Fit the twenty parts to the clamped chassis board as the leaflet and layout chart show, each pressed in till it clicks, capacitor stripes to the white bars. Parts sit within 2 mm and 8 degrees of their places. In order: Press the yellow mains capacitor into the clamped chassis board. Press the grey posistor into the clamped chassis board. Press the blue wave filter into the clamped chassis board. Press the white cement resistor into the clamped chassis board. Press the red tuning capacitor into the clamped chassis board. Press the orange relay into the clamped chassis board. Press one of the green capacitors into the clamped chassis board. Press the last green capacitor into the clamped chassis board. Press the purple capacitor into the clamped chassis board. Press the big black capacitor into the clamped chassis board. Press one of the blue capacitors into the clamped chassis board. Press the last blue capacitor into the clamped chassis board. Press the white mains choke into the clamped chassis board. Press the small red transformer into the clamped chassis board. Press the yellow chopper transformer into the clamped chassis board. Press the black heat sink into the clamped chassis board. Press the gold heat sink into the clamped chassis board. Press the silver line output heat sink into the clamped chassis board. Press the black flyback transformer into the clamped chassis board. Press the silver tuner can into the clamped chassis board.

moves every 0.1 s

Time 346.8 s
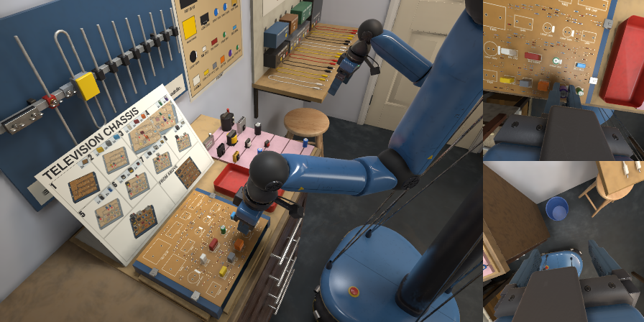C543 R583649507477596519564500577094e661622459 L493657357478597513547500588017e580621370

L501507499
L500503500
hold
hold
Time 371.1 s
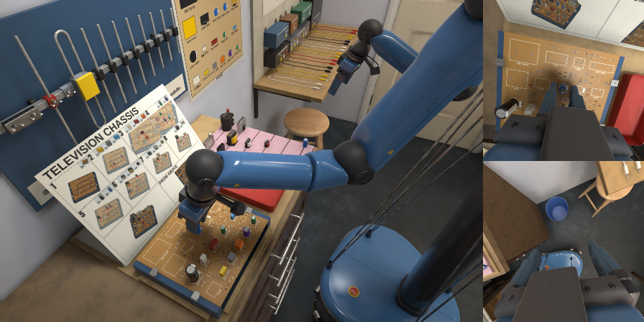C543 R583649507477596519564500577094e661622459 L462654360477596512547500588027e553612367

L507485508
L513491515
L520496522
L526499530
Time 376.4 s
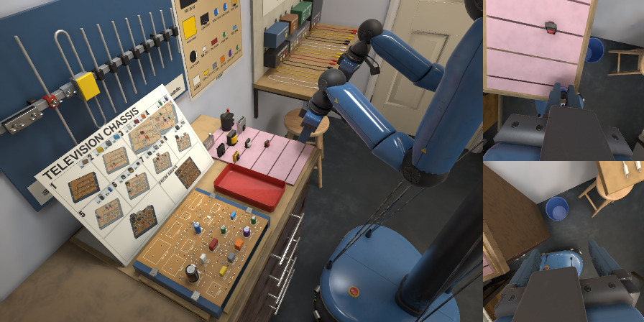C543 R584649507477596519564500577094e661622459 L542661446477597513548499588015e597623373

L473483470
L467487464
L464492462
L463496460
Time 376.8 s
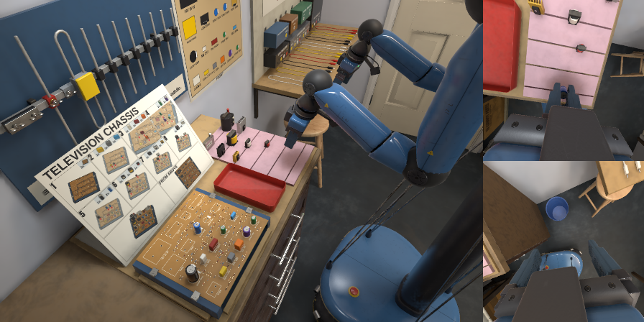C543 R584649507477596519564500577094e661622459 L527654431478597513548499588015e597623373

L463499460
L464500461
L463500461
L463500460
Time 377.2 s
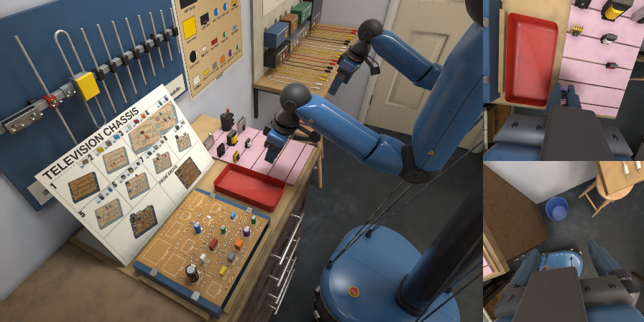C543 R584649507477596519564500577094e661622459 L511654414478597513548499588015e593623376

L463500460
L463500460
L463500460
L463500460
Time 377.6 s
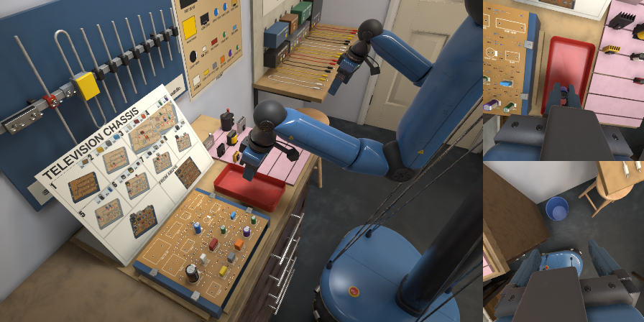C543 R583649507477596519564500577094e661622459 L494654397478597513548499588015e582622377

L463500461
L463500461
L464501462
L467502465
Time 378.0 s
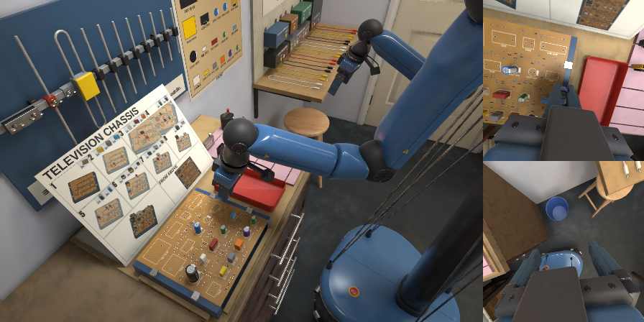C543 R583649507477596519564500577094e661622459 L478654380478597513548499588015e568618374

L472504470499499501500
L479507477
L486507485
L492505491
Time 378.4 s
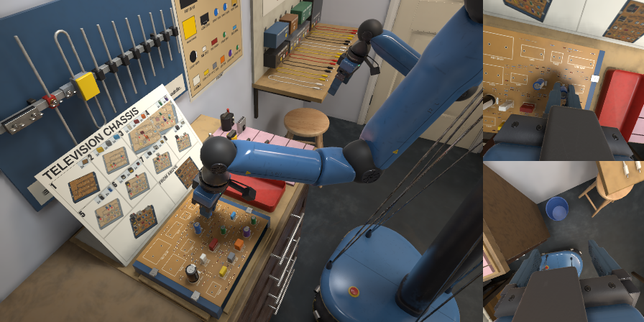C543 R583649507477596519564500577094e661622459 L468657370477597512547500588015e559615371

L495502495
hold
hold
hold
L501502500
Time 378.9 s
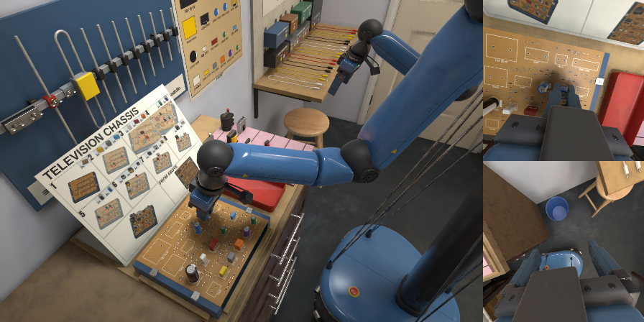C543 R583649507477596519564500577094e661622459 L466657369477597512547500588015e558615370

L501503500
L501504500
L500504500
L501506500
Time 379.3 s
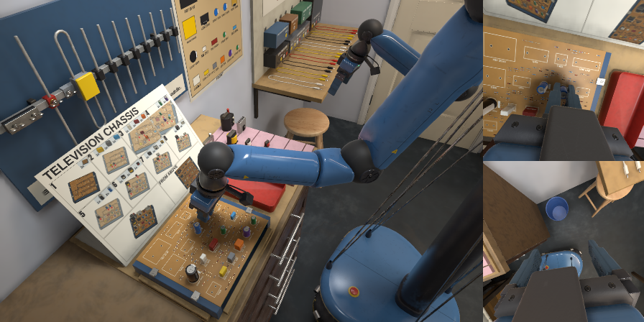C543 R584649507477596519564500577094e661622459 L466659369477597512547500588015e559615371

L501508500
L501510500
L500512500
L500511500
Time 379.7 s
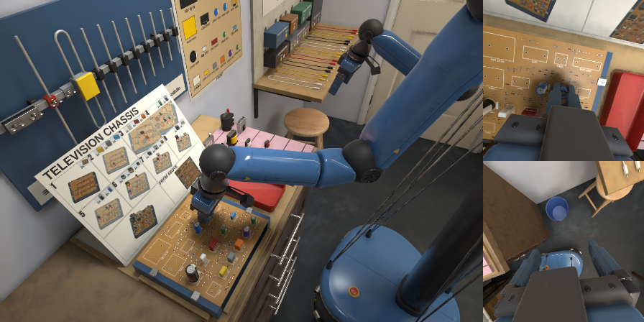C543 R584649508477595519564500577094e661622459 L466660369476596512547501588015e559615371

hold
L500504500
L501500500
L501499500
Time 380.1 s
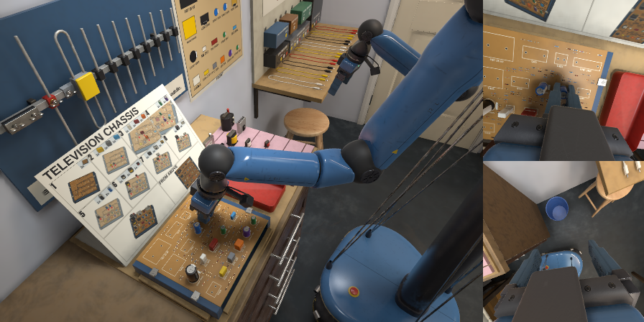C543 R583649507477596519564500577094e661623459 L466660369477597512547500588015e559615371

hold
hold
hold
hold
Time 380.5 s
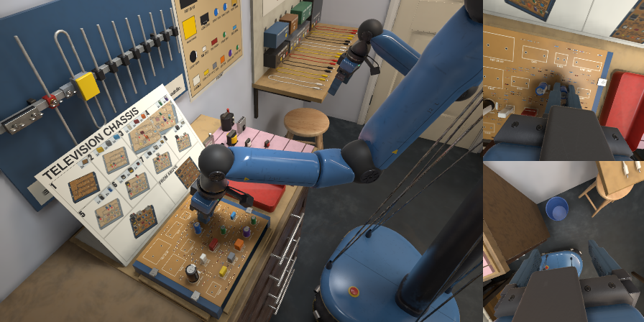C543 R583649507477596519564500577094e661623459 L466660369477596512547500588015e559615371

L500499500500500499521
hold
hold
hold
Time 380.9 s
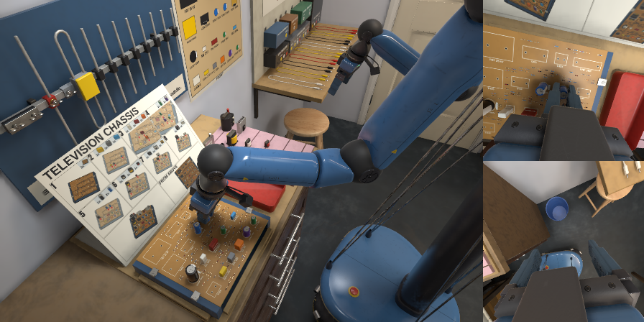C543 R583649507477596519564500577094e661623459 L466660369477597512547500588024e558615371

L501499500
hold
L500497500
L500492500
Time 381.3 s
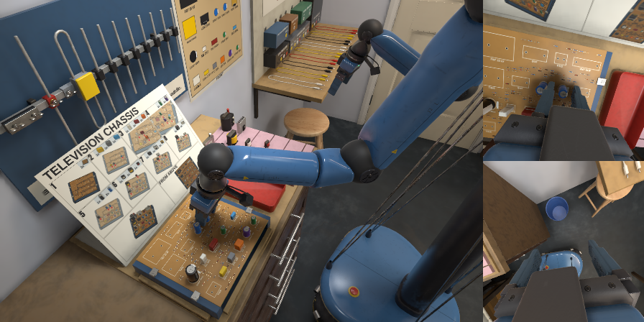C543 R583649507477596519564500577094e661622459 L467659369477597512547500588036e558615371

L500486500
L500481500
L501481503
L503485510
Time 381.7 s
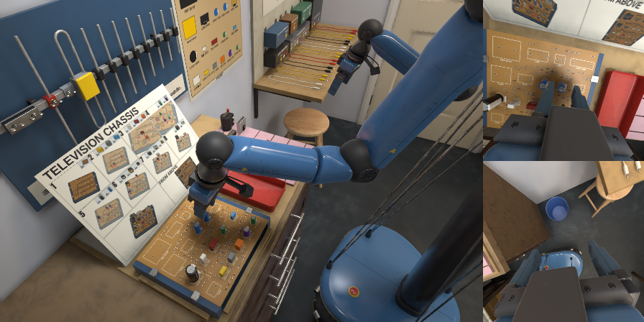C543 R583649507477596519564500577094e661622459 L467652370477597512547500588036e557614371

L506490519
L509496529
L512500539
L515500547
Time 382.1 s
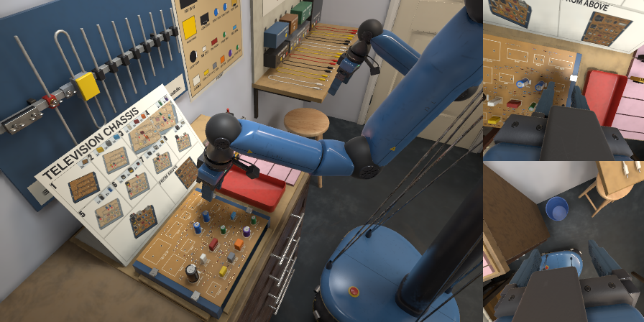C543 R583649507477596519564500577094e661622459 L472650384477597512547500588036e561616375

L516500550
L516500550
L516500551
L516500551
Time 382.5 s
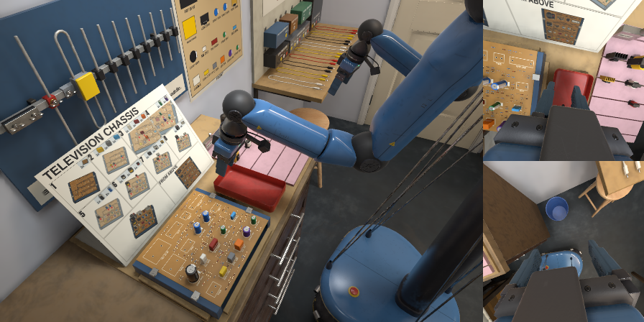C543 R584649507477596519564500577094e661622459 L479650406477597511547500588036e566618381

L516500551
L516500550
L516502550
L516505551
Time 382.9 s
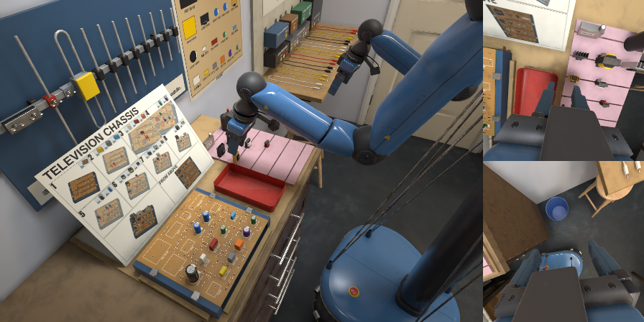C543 R583649507477596519564500577094e661622459 L487651428477597511547501588036e569618387

L515510549
L514515545
L511517538
L509517530
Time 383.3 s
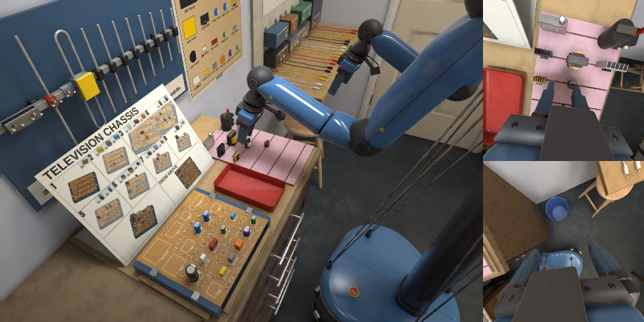C543 R584649508477596519564500577094e661622459 L493658447477597511547500588036e570617393

L507514520
L504510511
L502505505
hold
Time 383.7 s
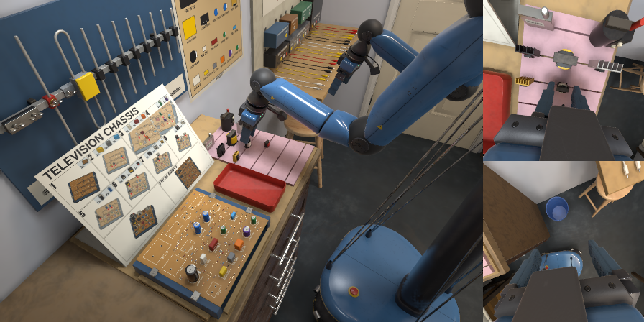C543 R583649507477596519564500577094e661622459 L495661451477597512547500588036e570617395

L500500500
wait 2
L500503500
L500507500
L500510499
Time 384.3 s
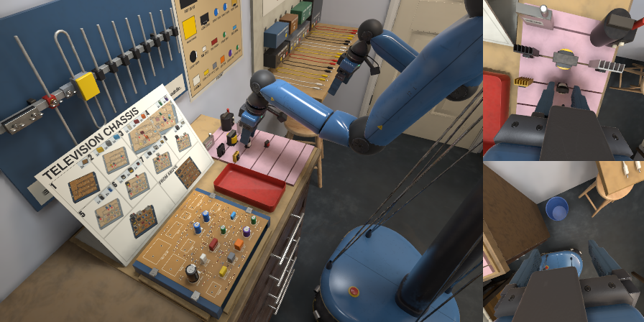C543 R583649507477596519564500577094e661622459 L495663451477597512547500588036e570617395

L500512499
L500511500
L500508500
L500504500
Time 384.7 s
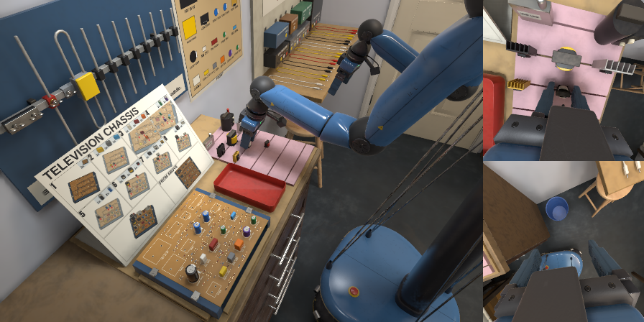C543 R583649507477596519564500577094e661622459 L495668451477597512547500588036e570617395

hold
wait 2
L501500500500500500464
hold
hold
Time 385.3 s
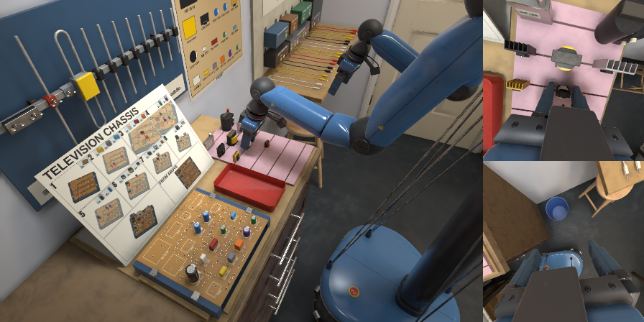C543 R583649507477596519564500577094e661622459 L495668451477597512547500588036e571617394

hold
hold
hold
L500497500
L500491500
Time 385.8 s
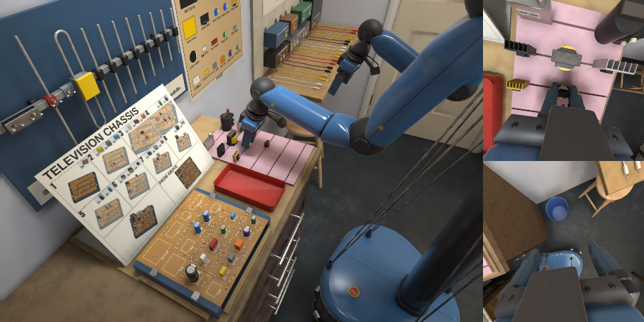C543 R583649507477596519564500577094e661622459 L495668451477597512547500588024e571617395

L499484496
L499477491
L498473482
L497472473
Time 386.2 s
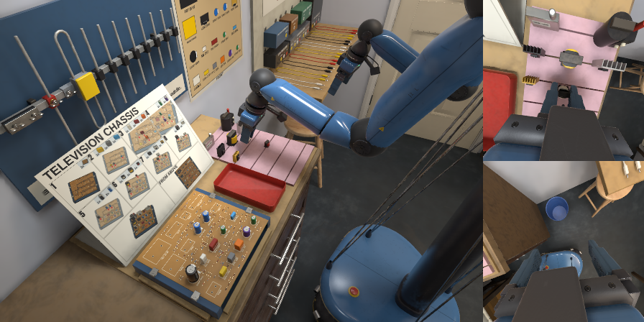C543 R583649508477596519564500577094e661622459 L494659447477597512547500588024e571617393

L495474464500500500500
L494475457
L494479453
L494485452
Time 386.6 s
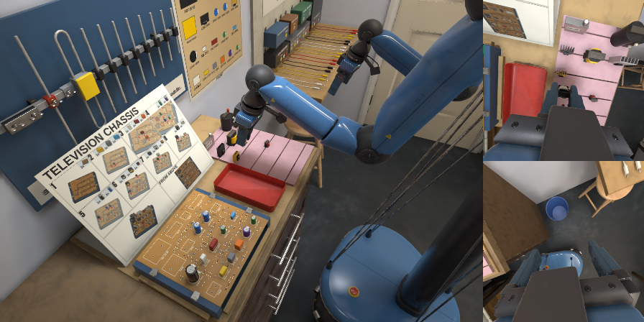C543 R583649507477596519564500577094e661622459 L491648429477597513547500588024e571618387

L494491453
L494496453
L494499453
L494500453
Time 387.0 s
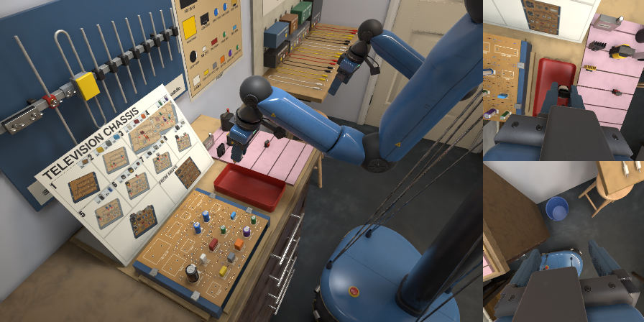C543 R583649507477596519564500577094e661622459 L488645409477597513547499588024e572619381

L494500453
L494499453
L494499452
L494500452
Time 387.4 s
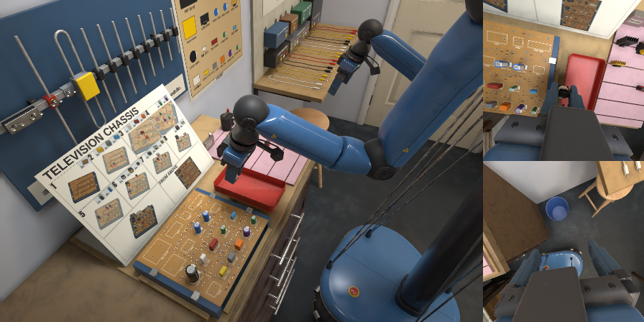C543 R583649507477596519564500577094e661622459 L485645388477597513547499588024e572619376

L494500453
L494500453
L494500453
L494499453
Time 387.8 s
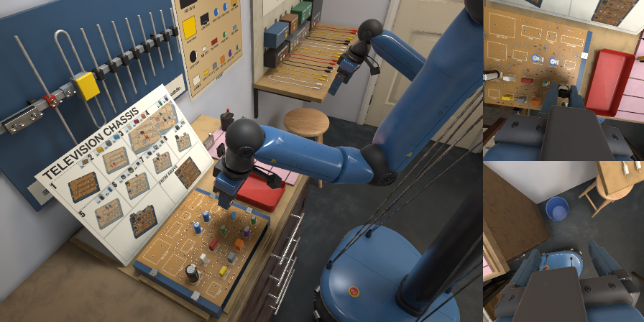C543 R583649507477596519564500577094e661622459 L482646367477597513547499588024e568618371

L494499453
L494500453
L494500453
L494499453
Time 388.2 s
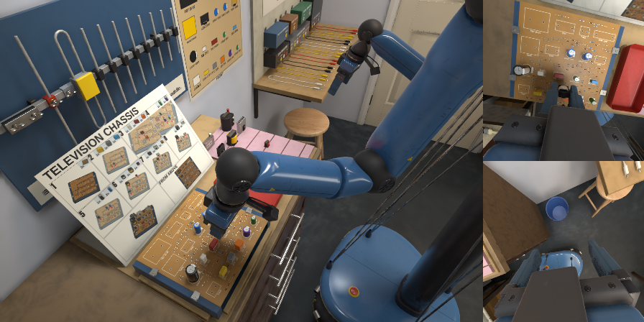C543 R583649507477596519564500577094e661622459 L478646347477597513547499588024e563616363

L494502454
L495509458
L496517465
L497524473
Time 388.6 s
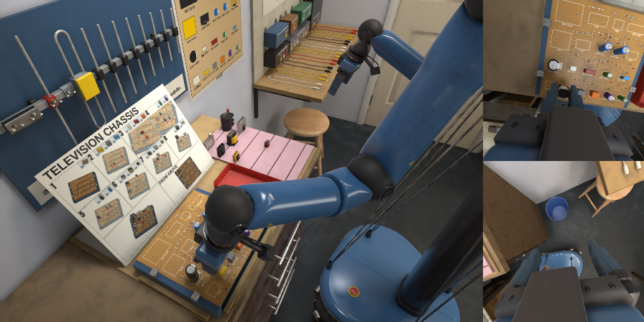C543 R583649507477596519564500577094e661622459 L475650328478597513547499588024e558612356

L498524481
L499518489
L499510495
hold
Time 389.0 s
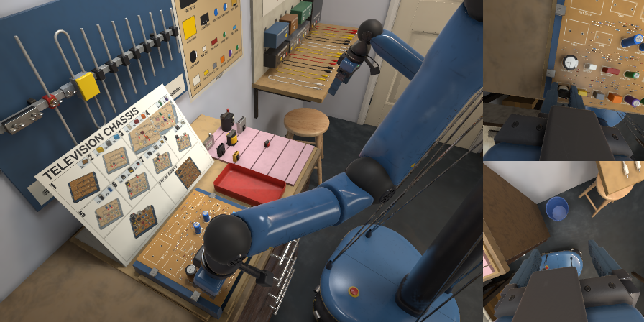C543 R583649507477596519564500577094e661622459 L474658322477597512547500588024e557611353

hold
hold
hold
L501501500
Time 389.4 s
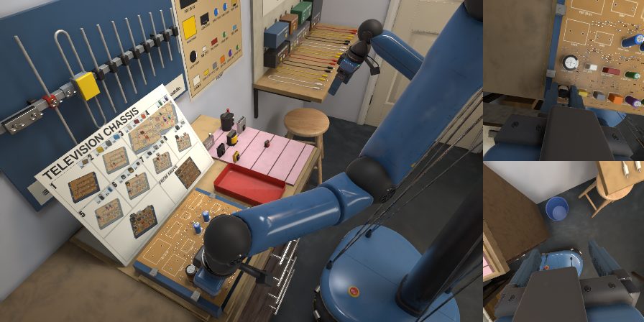C543 R583649507477596519564500577094e661622459 L474658322477597512547500588024e557611353

L501503500
L501504500
L500504500
L500505500
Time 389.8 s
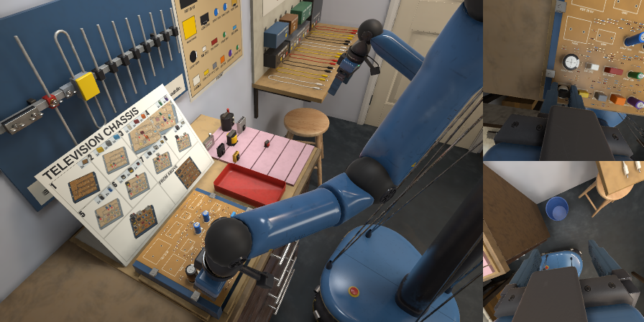C543 R583649507477596519564500577094e661622459 L474660322477597512547500588024e557612354

L500507500
L501510500
L501514500
L501515500
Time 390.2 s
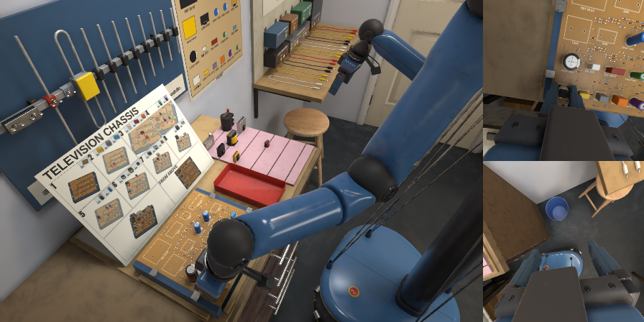C543 R584649508477595519564500577094e661622459 L474661322476596512547501588024e557611354

L500513500
L500506500
L500499501
L501498501
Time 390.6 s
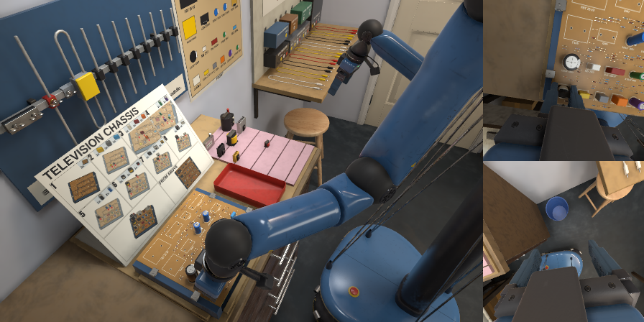C543 R583649507477596519564500577094e661623459 L474661322477597512547500588024e557612354

hold
L501497500
hold
L501498500500500500510
L501498500500500500507
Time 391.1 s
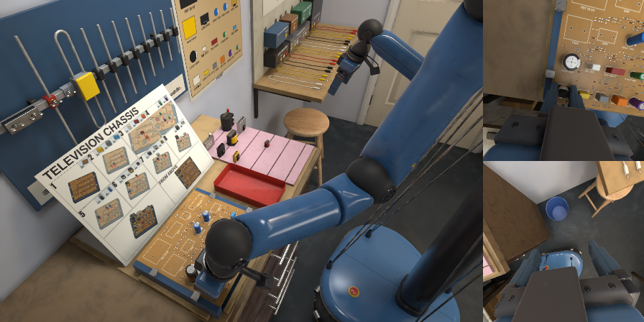C543 R583649507477596519564500577094e661623459 L474661322477597512547500588024e558612354

hold
hold
hold
L500499500
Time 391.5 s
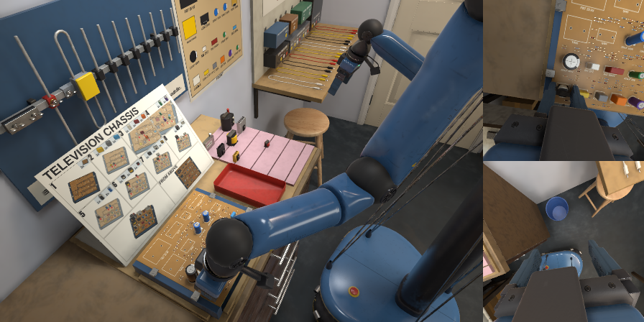C543 R584649507477596519564500577094e661622459 L475660322477597512547500588031e558612354

L500499500
L500495500
L500490500
L500483500
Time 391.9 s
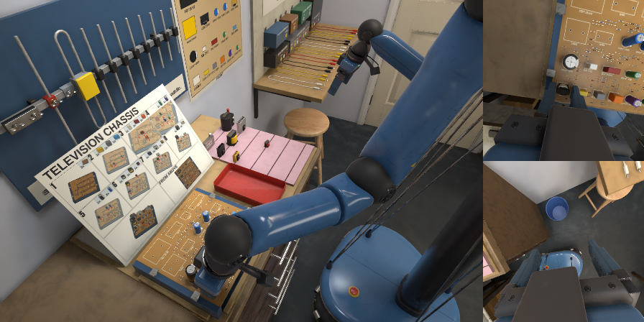C543 R583649507477596519564500577094e661622459 L475657322477597512547500588031e557612354

L500479502
L502482507
L504488514
L507494525
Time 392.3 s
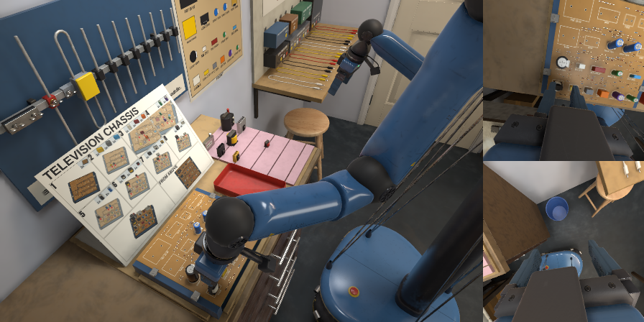C543 R584649507477596519564500577094e661622459 L476650327477597512547500588031e558612355

L509498534
L511501543
L512500549
L513500551
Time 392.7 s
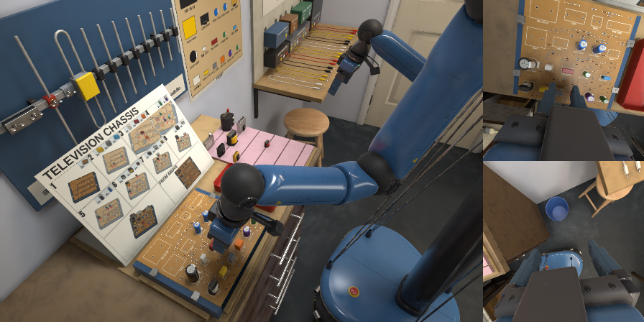C543 R583649507477596519564500577094e661622459 L481650346477597512547501588031e565617363

L514500552
L514500551
L513500551
L513500551
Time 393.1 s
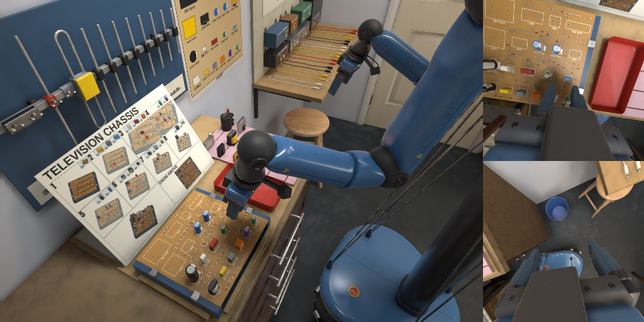C543 R583649507477596519564500577094e661622459 L488650369477597511547501588031e575620371

L513500551
L513500551
L513500552
L513500552
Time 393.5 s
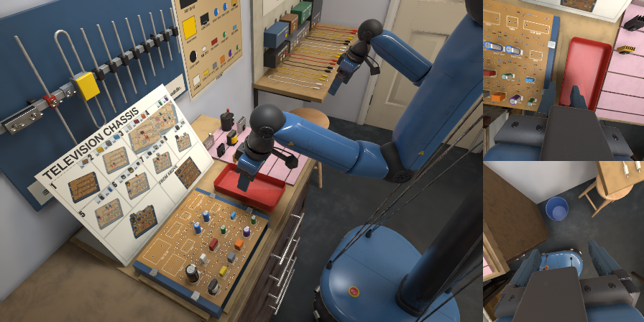C543 R584649507477596519564500577094e661622459 L494650391477597511547501588031e582622376

L513500551
L513500551
L513500552
L513500551
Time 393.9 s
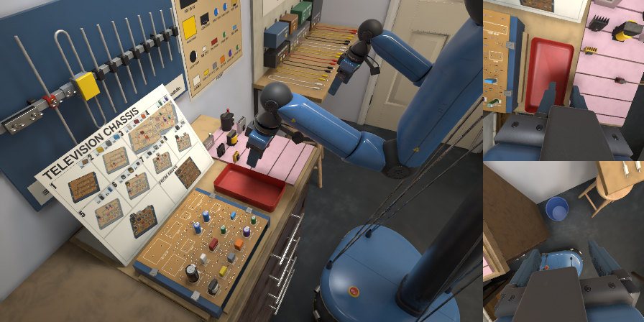C543 R583649507477596519564500577094e661622459 L501650413477597511547501588031e584622379

L513501551
L513504552
L513509552
L512515547
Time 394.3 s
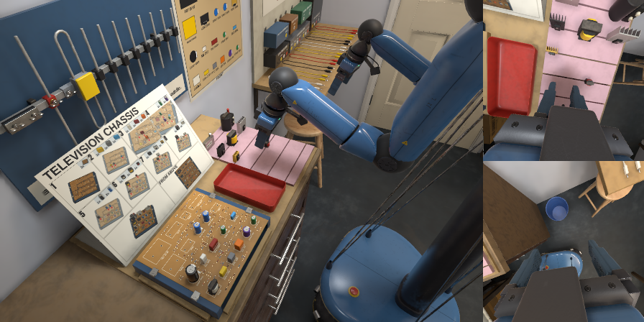C543 R584649507477596519564500577094e661622459 L508653436477597511547501588031e583621384

L510519542
L508520534
L506519526
L504515516
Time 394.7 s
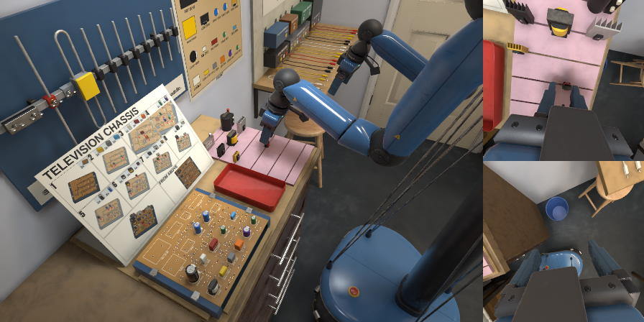C543 R583649508477596519564500577094e661622459 L511662449477597511547501588031e581621388

L502509509
hold
L500501501
hold
hold
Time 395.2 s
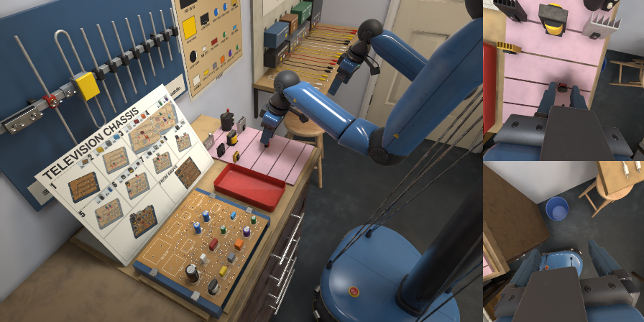C543 R583649507477596519564500577094e661622459 L512663451477597512547500588031e581620389

L500505499
L500510498
L500512499
L500511499
